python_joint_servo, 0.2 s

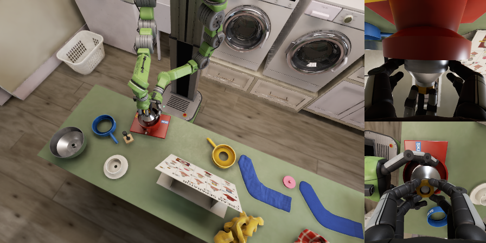R joints -25 38 50 16 48 -132 58, 606 51 178, 0 0 -100, 97 26 0, 14, tips 19 -15 146, 18 15 145, -18 15 146, -18 -15 145. L joints -29 -22 37 86 -38 -48 -26, 606 50 135, 96 4 -27, -4 100 0, 78, tips 18 48 146, 18 -46 146, -18 -57 145, -18 57 145. Torso joints 764. Base. Camera 981 417 1080, -40 -15 -90, -41 91 3
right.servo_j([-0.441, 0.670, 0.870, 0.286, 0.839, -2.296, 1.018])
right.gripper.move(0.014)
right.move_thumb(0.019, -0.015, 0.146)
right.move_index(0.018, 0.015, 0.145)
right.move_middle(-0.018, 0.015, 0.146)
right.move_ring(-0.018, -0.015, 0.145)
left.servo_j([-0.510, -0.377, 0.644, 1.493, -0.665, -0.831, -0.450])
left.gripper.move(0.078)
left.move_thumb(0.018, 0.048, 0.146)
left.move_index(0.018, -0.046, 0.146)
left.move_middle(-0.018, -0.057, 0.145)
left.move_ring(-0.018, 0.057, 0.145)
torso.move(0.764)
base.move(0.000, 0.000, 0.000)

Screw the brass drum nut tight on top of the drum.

right.servo_j([-0.445, 0.673, 0.882, 0.257, 0.815, -2.273, 1.231])
right.gripper.move(0.000)
right.move_thumb(0.018, 0.002, 0.138)
right.move_index(0.019, -0.006, 0.135)
right.move_middle(-0.017, -0.008, 0.135)
right.move_ring(-0.017, 0.006, 0.135)
left.servo_j([-0.511, -0.378, 0.644, 1.481, -0.678, -0.828, -0.442])
left.gripper.move(0.063)
left.move_thumb(0.018, 0.011, 0.139)
left.move_index(0.018, 0.008, 0.127)
torso.move(0.767)
